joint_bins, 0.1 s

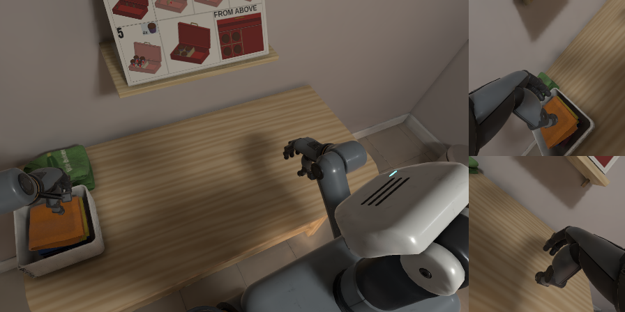R joints -15 1 -6 144 0 -87 3, 424 -260 976, 9 2 -100, 100 -2 9, 49, tips 17 14 123, 27 80 124, 6 80 124, -16 80 121. L joints 96 99 -117 95 -63 34 163, 552 377 1024, -8 3 -100, -95 30 9, 42, tips 17 -18 124, 26 -76 125, 6 -76 125, -15 -76 121. Torso joints 708. Base. Camera 66 227 1757, 48 -34 -81, -46 -88 10

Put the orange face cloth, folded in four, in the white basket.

128 128 128 128 128 128 128 132 128 128 128 128 128 128 128 128 128 128 128 128 129 132 129 135 124 129 130 123 128 129 128 128 128 128 128 127 128 128 127 128 128 128 128 128
